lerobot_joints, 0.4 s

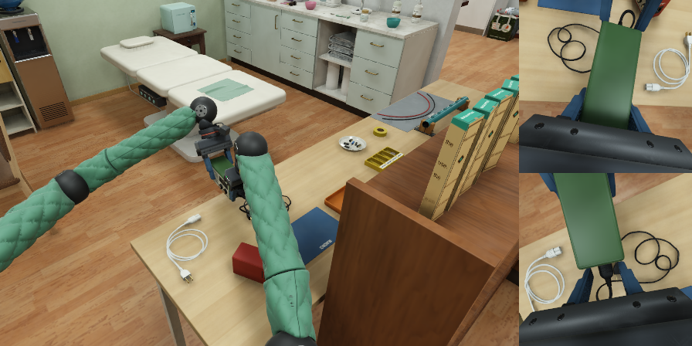R joints 85 9 -65 76 -96 95 -16, 869 177 96, 4 30 -95, 99 -16 -1, 46. L joints 77 43 -51 79 102 -103 -60, 890 302 97, -8 -49 -87, -99 15 0, 60. Torso joints 452. Camera 376 -481 790, 52 61 -60, 75 -66 0
{"right_j1.pos": 85.1, "right_j2.pos": 8.5, "right_j3.pos": -64.6, "right_j4.pos": 75.6, "right_j5.pos": -96.3, "right_j6.pos": 95.3, "right_j7.pos": -15.9, "right_grip.pos": 42, "left_j1.pos": 76.5, "left_j2.pos": 42.8, "left_j3.pos": -51.2, "left_j4.pos": 79.3, "left_j5.pos": 101.6, "left_j6.pos": -103.2, "left_j7.pos": -60.0, "left_grip.pos": 54, "t1.pos": 451.8}

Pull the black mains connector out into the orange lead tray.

{"right_j1.pos": 85.0, "right_j2.pos": 8.5, "right_j3.pos": -64.7, "right_j4.pos": 75.6, "right_j5.pos": -96.5, "right_j6.pos": 95.1, "right_j7.pos": -16.0, "right_grip.pos": 5, "left_j1.pos": 76.5, "left_j2.pos": 42.8, "left_j3.pos": -51.0, "left_j4.pos": 79.2, "left_j5.pos": 101.8, "left_j6.pos": -103.2, "left_j7.pos": -60.0, "left_grip.pos": 45, "t1.pos": 452.0}
